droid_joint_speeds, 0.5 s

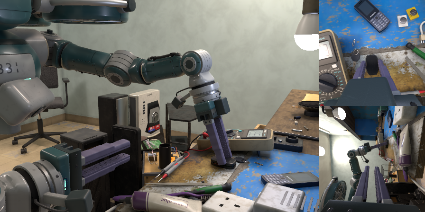R joints 57 32 -64 56 158 -63 172, 448 -32 107, 14 99 0, -5 1 -100, 14. L joints 72 15 -36 36 38 -82 6, 548 233 25, 34 -1 -94, -3 -100 0, 33. Torso joints 407. Camera 731 -412 290, -47 85 -22, 87 48 0

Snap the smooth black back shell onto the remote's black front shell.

[0.00, 0.00, 0.00, 0.00, 0.00, 0.00, 0.00, 0.83, 0.02, -0.01, 0.00, -0.04, 0.00, 0.02, -0.02, 0.69, 0.000]
